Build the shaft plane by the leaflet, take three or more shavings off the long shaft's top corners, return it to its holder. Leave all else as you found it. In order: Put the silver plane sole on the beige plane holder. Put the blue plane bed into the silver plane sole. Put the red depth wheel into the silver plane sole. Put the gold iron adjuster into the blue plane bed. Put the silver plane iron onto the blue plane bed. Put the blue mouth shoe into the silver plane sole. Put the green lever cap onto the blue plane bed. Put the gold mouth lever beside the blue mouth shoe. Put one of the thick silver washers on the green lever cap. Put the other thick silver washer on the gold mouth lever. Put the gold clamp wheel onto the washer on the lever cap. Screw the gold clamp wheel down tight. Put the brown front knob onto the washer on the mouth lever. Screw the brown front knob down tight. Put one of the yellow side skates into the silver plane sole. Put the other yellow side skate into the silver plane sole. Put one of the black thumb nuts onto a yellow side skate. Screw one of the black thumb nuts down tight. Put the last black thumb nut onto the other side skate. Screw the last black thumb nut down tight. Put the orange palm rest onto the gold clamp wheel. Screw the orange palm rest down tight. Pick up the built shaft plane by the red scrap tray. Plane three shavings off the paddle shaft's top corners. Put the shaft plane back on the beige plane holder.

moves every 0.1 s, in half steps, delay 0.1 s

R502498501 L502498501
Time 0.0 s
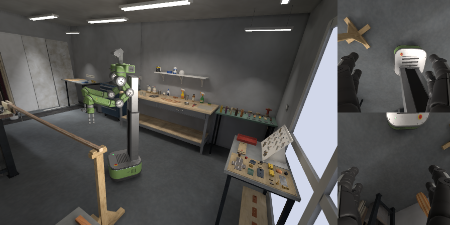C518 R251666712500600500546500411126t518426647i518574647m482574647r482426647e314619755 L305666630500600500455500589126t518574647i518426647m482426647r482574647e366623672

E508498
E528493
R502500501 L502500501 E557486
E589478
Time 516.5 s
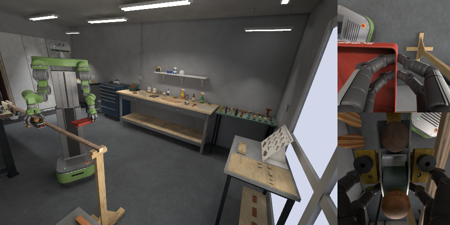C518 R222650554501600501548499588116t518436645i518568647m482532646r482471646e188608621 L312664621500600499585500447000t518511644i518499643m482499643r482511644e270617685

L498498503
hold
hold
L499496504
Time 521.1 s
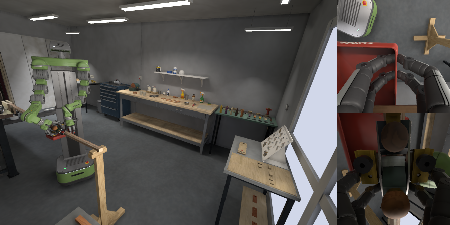C518 R257668566536570562533429562116t518436645i518567647m482532646r482471646e201608596 L271687589500600500585500447000t518510644i518498643m482499643r482511644e260622667

L500496507
hold
L501496506
hold
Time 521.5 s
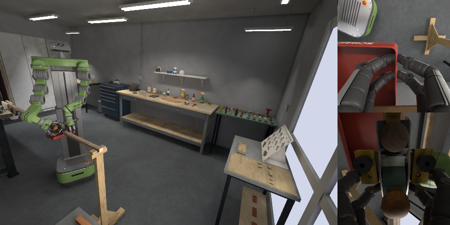C518 R257668567536570562533429562116t518436645i518567647m482532646r482471646e201608597 L271687590500600500585500447000t518511644i518498643m482499643r482511644e260622667

hold
Re502504494 Le503496495
hold
hold
R502492508
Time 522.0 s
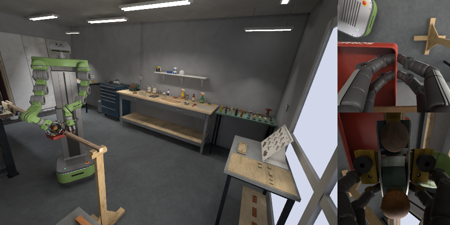C518 R257668566536570562533429562116t518436645i518567647m482532646r482471646e200609597 L271687590500600500585500447000t518511644i518498643m482499643r482511644e260622667

R503500514
R503504517502500501500
R504502515
R502498511
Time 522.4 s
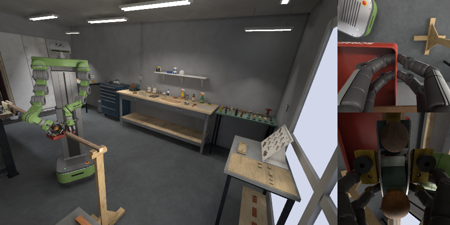C518 R258670568536570562533428562116t518436645i518567647m482532646r482471646e201610598 L271687590500600500585500447000t518510644i518498643m482499643r482511644e260622667

hold
hold
hold
hold
hold
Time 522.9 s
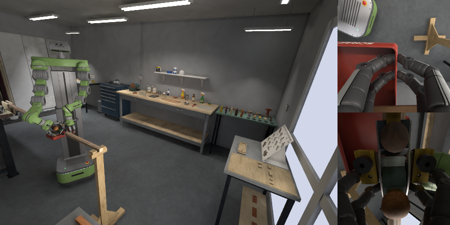C518 R258670568536570562533428562116t518436645i518567647m482532646r482471646e201611598 L271687589500600500585500447000t518510644i518498643m482499643r482511644e260622667

R484498521e486532517 L480496516e502496494
R463498533e472546534 L457496529e483508522
R440498544 L432496544
R425498555 L418494551
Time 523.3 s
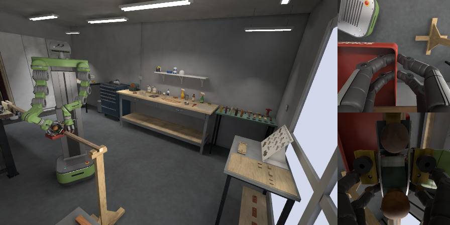C518 R254670570536570562533429562116t518436645i518567647m482532646r482471646e198616601 L265687593500600500585500447000t518510644i518498643m482499643r482511644e258623670

R418498558 L413494555
R419498557 L414494553
R423500554 L415496552
R427500552 L416498550
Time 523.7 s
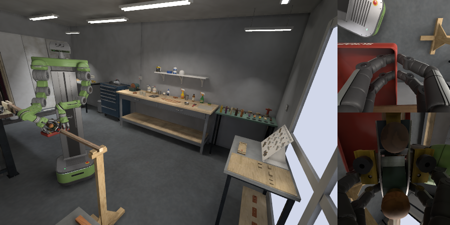C518 R237669580536570561533429562116t518436645i518567647m482532646r482471646e188620613 L246686604501600500585499447000t519510644i518498644m482500643r482512644e253626680

R427500552 L419498549
R427500552 L418498551
R426498554 L415496552i501538469m501535468r501459470
R426498554 L418496551
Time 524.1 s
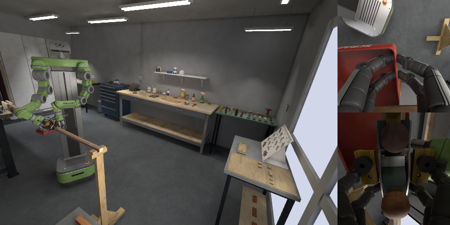C518 R222670589536570561534429562116t518436645i518567647m482532646r482471646e180614624 L228686613501600500585499448000t519509643i518497644m482501643r482513645e249628688

R436498549 L433496542i501537470m501534469r501458470
R451498537 L453498531
R469492518 L476498518
R484484502 Lt499476486i501539469m501534470r501458471
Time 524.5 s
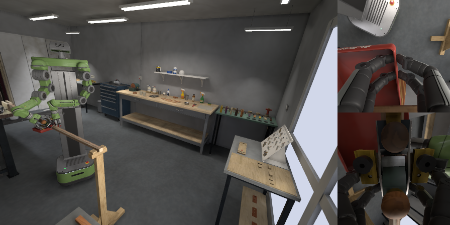C518 R209669596536570562534429561116t518436645i518567647m482532646r482471646e176608632 L215686621501600500586499448000t519509643i518497644m482501643r482513645e247629691

R496482495 L501496503i501539469r501458470
hold
R499492502 Lt500475485i501538469m501536468r501459471
hold
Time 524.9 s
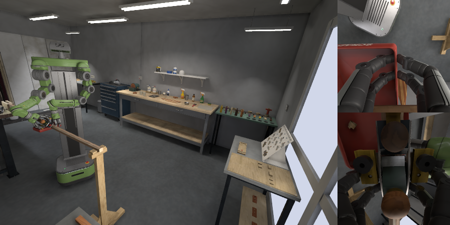C518 R208668595536570562533428561116t518436645i518567647m482532646r482471646e175605631 L214686621500600500585500447000t518510644i518498644m482500643r482512644e247629691

hold
hold
hold
hold
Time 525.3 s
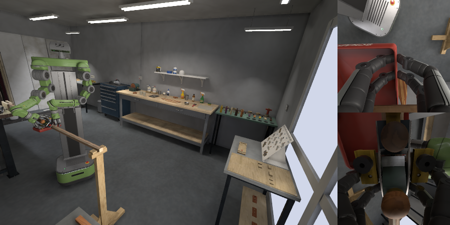C518 R208668595536570562533428561116t518436645i518567647m482532646r482471646e175605631 L214686621500600500585500447000t518510644i518497644m482500643r482512644e247629691

R507476478 L526498501
R513462458497500501500 L552498498
R517450449489500505500 L573498498
R516452455481500511500 L584498496
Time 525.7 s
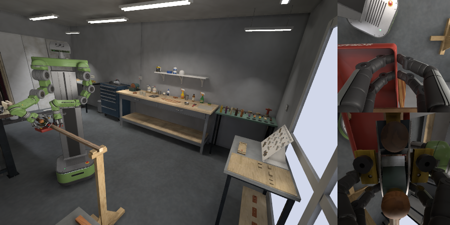C518 R209664589535571561533429563116t518436645i518567647m482532646r482471646e176603627 L222686620500600500585500447000t518510644i518497644m482500643r482512644e248629692

R512456467473500516500 L590498498
R506466484469500518500 L592498499
R503470492467502517500 L592498499
R501470491467500517500e502516530 L592498499e508496498
